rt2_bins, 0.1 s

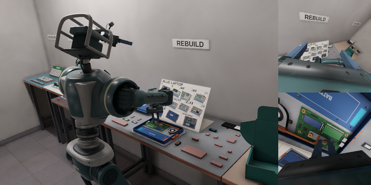R 496 39 37, 0 -1 -100, -67 75 -1, 19. L 425 134 583, 74 -56 -37, -57 -82 11, 110. Base. Camera -556 -1039 811, 61 71 -34, 73 -68 -11

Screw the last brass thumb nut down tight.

0 128 128 128 128 128 128 211 128 128 128 128 128 128 0 128 128 128
